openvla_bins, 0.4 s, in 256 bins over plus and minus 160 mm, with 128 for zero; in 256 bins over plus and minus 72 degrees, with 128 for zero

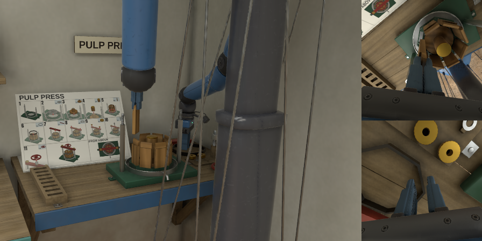R 19 111 1647, -5 97 22, -26 20 -95, 22. L -162 -54 1395, -5 97 23, 96 10 -24, 7. Base. Camera 1270, 5 -97 -23

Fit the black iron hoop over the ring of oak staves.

127 137 130 129 128 128 59 126 145 132 129 127 128 0 128 128 128
